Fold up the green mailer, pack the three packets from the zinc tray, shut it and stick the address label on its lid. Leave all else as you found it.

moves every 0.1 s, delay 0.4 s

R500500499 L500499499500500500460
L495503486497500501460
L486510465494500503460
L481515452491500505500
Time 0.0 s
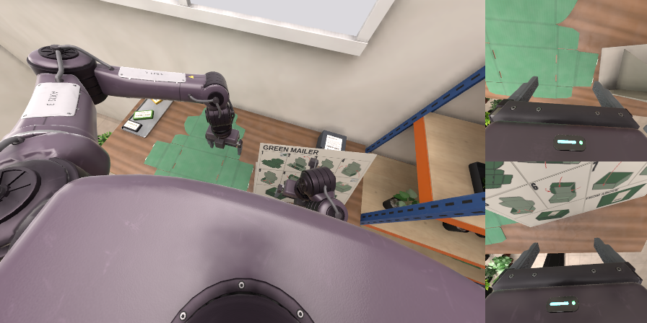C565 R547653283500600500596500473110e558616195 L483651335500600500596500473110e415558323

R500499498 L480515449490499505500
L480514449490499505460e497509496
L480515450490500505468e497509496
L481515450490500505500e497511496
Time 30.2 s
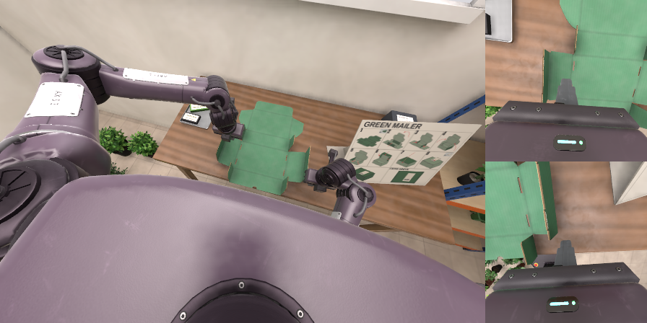C565 R571666301502599514597501475000e541621215 L492653349507597525597500475002e418559324

R469514488502500505500 L528539492501500501540e536523495
R472521499501500506500 L521545493501500501536e533523492
R478526508501500506500 L517544495501500501500e529522490
R488518508 L509527497
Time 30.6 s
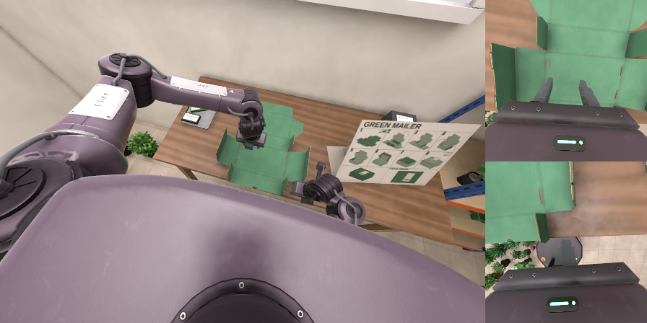C565 R556669291496599515596508475000e544617200 L513661345506597525597500475059e440566329

R496506503 L502508499
hold
hold
hold
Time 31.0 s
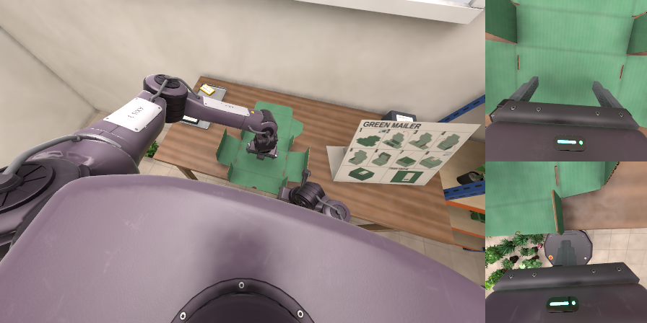C565 R544677290488598517596516475000e560616196 L523680342504597525597503476110e455576327

hold
R500500501 L499500500
L499500500
L498500500
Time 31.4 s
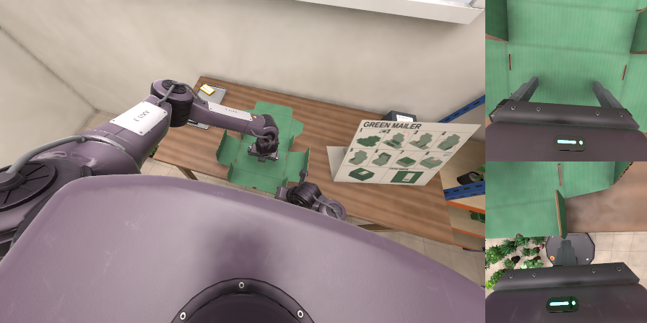C565 R543679291487598518595517475000e562617196 L524682342504597526597503475110e456577326

hold
hold
hold
Re506502505
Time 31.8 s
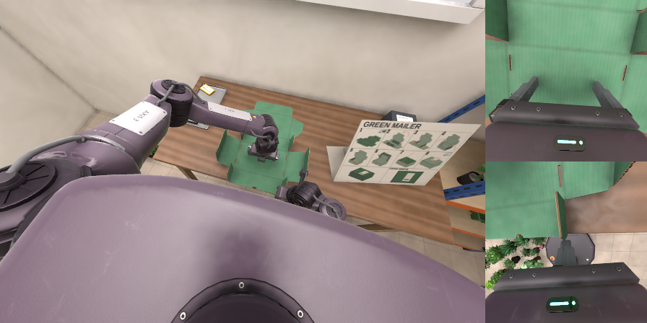C565 R543679291487598518595517475000e562617196 L524682342504597526597502475110e456577326

Re518503510
R500500500e527502513
Re531500516
Re533498517
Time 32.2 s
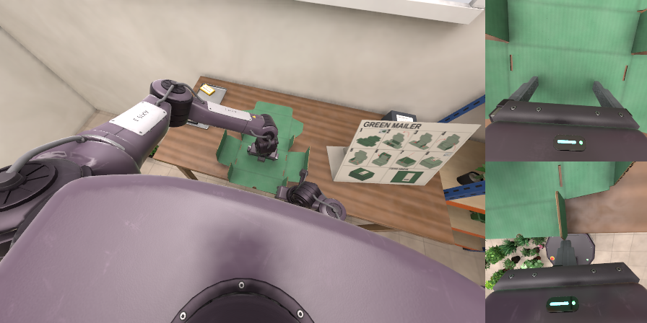C565 R543679291487598518595517475000e562617196 L524682342504597526597502475110e456577326

Re535496519
Re536493521
Re536490522
Re535488524
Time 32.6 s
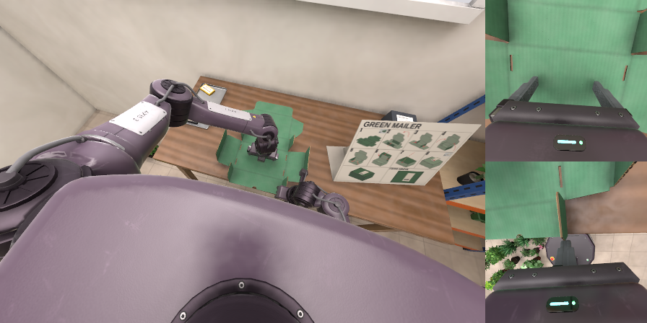C565 R543679291487598518595517475000e573617201 L524682342504597526597502475110e456577326

Re534486525
Re531485526
Re528484526
Re525483526
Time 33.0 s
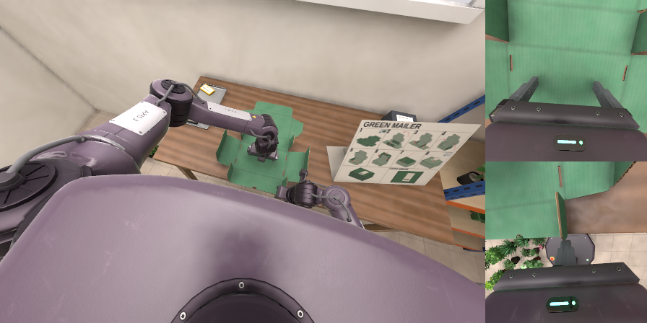C565 R543679291487598518595517475000e589613210 L524682342504597526597502475110e456577326

Re523481527
Re520481527
Re517481526
Re515481526
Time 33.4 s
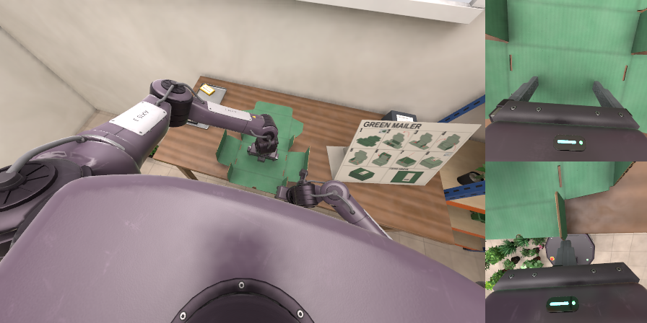C565 R543679291487598518595517475000e603606220 L524682342504597526597503475110e455577326

Re513481526
Re510481526
Re508481526
Re507480526
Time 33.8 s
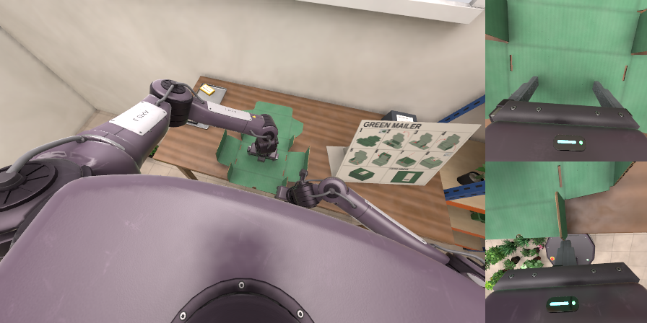C565 R543679291487598518595517475000e612598231 L524682342504597526597503475110e455577325

Re505480526
R499499499e503480526
Re501487517
hold
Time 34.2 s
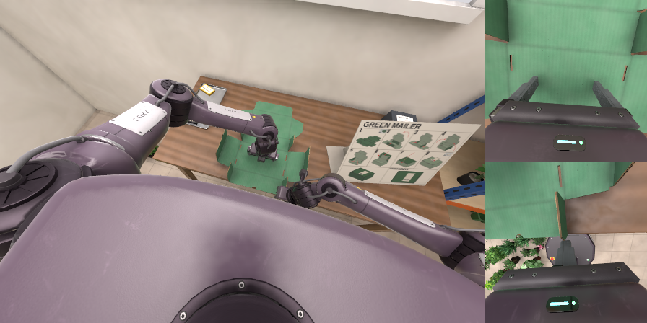C565 R543679291487597518595517475000e617590243 L524682342504597526597503475110e455577325

hold
R500500499500499500500 L500506497
R502500500 L501511496
R502500501 L500511497
